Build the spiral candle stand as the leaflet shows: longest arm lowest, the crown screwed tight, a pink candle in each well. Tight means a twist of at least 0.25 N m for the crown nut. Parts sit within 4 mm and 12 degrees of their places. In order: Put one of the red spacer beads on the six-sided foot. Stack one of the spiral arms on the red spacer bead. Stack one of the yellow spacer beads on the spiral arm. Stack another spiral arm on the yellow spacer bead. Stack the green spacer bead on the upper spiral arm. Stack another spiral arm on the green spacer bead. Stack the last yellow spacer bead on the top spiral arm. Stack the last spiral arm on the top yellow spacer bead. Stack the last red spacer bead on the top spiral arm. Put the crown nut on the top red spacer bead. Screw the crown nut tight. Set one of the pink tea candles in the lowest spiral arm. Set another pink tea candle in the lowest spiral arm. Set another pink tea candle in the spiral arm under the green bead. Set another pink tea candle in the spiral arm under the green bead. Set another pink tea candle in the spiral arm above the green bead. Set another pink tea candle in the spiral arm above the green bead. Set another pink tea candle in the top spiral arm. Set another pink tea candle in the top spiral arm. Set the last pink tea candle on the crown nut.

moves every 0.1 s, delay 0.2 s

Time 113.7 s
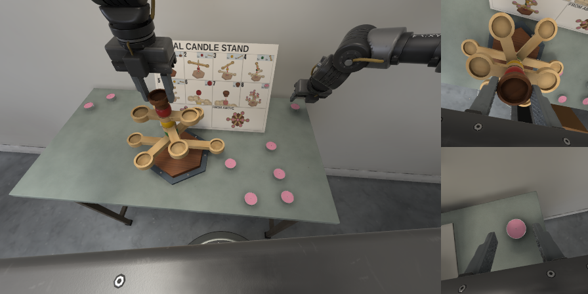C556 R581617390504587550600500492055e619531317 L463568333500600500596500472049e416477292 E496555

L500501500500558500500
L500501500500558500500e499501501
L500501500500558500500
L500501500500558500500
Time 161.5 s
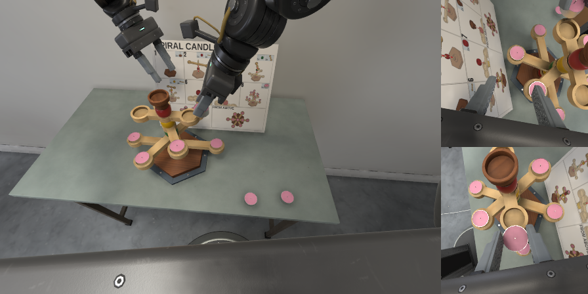C556 R483573331451587504508500600036e579504323 L460573366544587477454500411056e411502313 E496555

R488507501
R496508500500500501500
R500508500e500503501
R501507500500500500520
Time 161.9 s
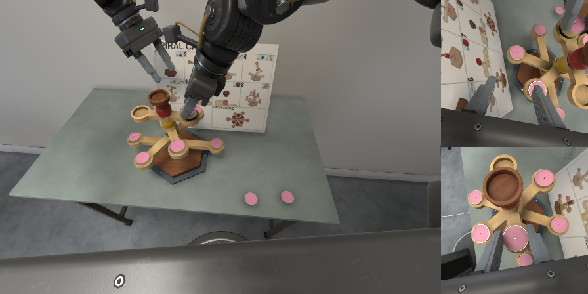C556 R477576331451587504508500600036e574505325 L460573366544587477454500411056e411502313 E496555

R500504500
hold
R500500500 L500500500
hold
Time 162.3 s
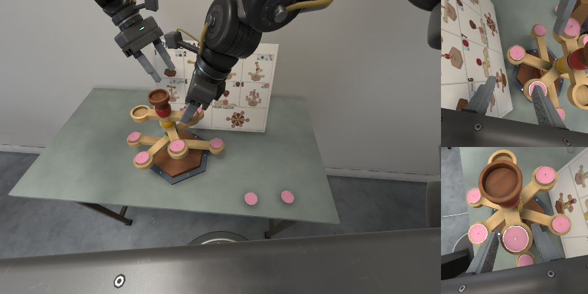C556 R477577331451587504508500600056e573506325 L460573366544587477454500411056e411502313 E496555

hold
R505496499 L500493500
R511492498500499500500 L502486498
R520490495500495502500 L513482490
R529491492500490503500 L527484480501501502500
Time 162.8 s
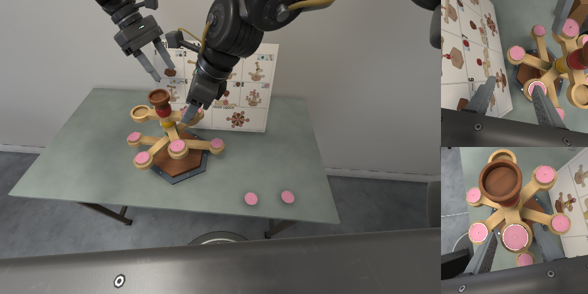C556 R480576331451587504508500600056e576505324 L460571366544587477454500411056e412501312 E496555

R538496488500483504500 L538491471502502503500
R544502485499477506500 L544498465502502503500
R546509482498474507500 L545505463501502503500
R547514481498473506500e548523490 L544508462501502503500
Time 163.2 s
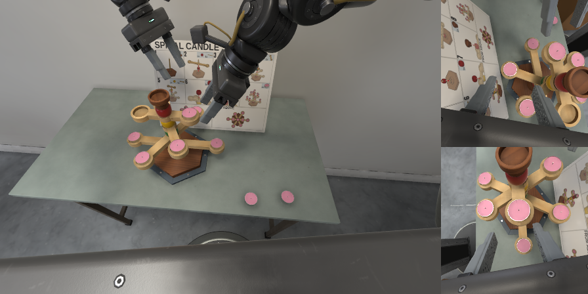C556 R493574327446584493486500599056e593509322 L473567355541589478453500412056e412496309 E496555

R546518480497472506500e541520489 L542512461502502503500
R546521479497472506500 L541514460502502503500
R544523479496472506500 L539517459502502503500
R544524480495473505500 L538519459501502503500
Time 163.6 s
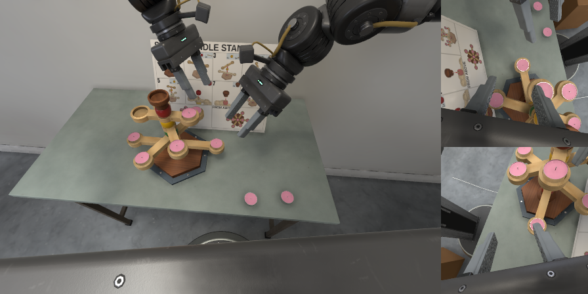C556 R513581319446578469450500587056e611518318 L491572339536591480450500413056e416496310 E496555

R545527480495474504500 L535522458501502503500
R544528480496478503500 L533524458502502502500
R543530479497484502500 L531526457502502502500
R542532480498491501500e518511489 L529528457502502503500e533506506
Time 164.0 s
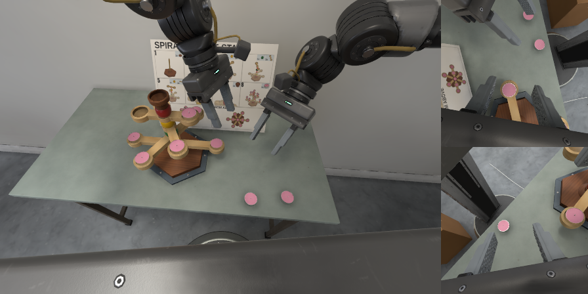C556 R533593309456572446421499562056e618524315 L507582320531593481448500415056e425498313 E496555

R541534481499495500500 L526532458502502503500e537507505
R538534481 L523536459502502503500
R531533482 L518541461502502503500
R522530484 L514544466502502503500
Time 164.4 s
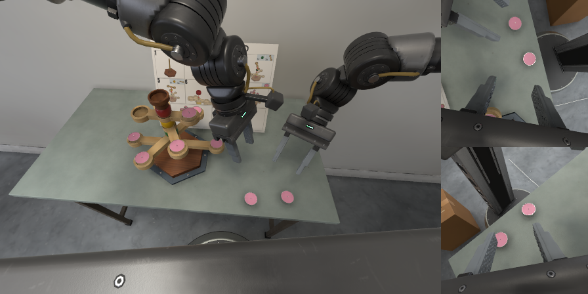C556 R547605302459571442418499557056e627530310 L517594305527595483445500416056e440501315 E496555

R513524488 L509545473
R505516492 L507541481501501502500
R500508496 L504532489501501502500
L502522495
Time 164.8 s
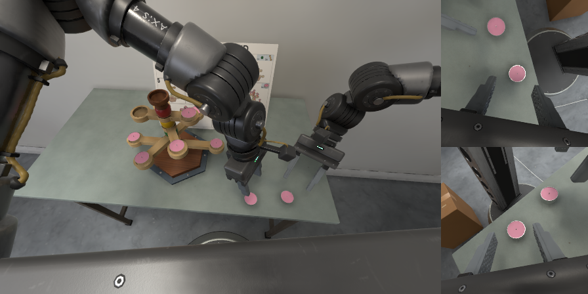C556 R553615297460571442418500557056e631536307 L521612293523596484444500417056e454512318 E496555

L501511499501500500500
hold
L499500500
hold
